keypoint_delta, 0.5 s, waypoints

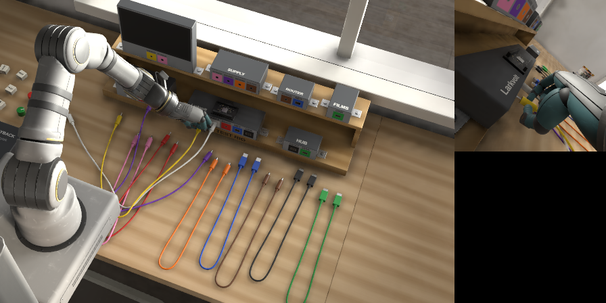R -16 1343 973, 28 96 2, 90 -26 -36, 1, tips 12 29 90, 16 47 93, 5 38 53. Base. Camera 2160, 3 83 56, 100 -4 0

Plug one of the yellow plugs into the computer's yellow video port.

R497499491504500499496502502t503509495i502489493m500500499 B500500500
